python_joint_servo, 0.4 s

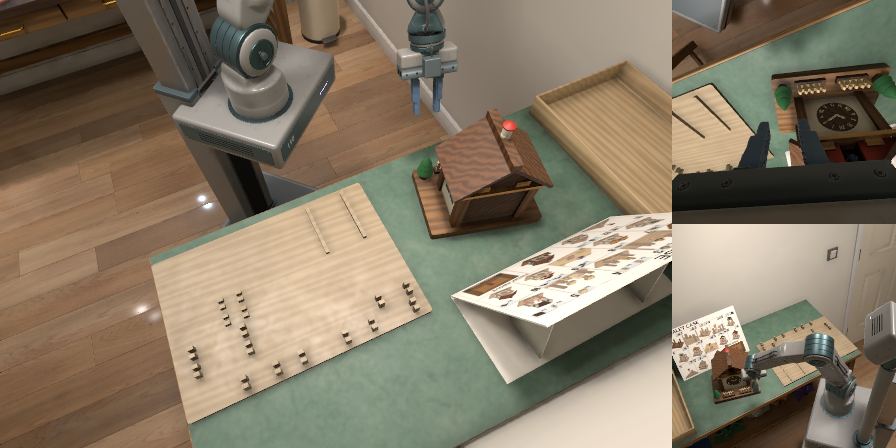R joints -69 22 -63 126 -1 34 69, 470 26 192, 21 -31 -93, 85 52 2, 31. Torso joints 556. Base. Camera 583 -628 841, -24 43 -87, 92 39 -6
arm.servo_j([-1.210, 0.378, -1.108, 2.204, -0.019, 0.592, 1.202])
arm.gripper.move(0.031)
torso.move(0.556)
base.move(0.000, 0.000, 0.000)

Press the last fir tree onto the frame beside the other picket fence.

arm.servo_j([-1.345, 0.314, -1.207, 2.174, -0.095, 0.696, 1.274])
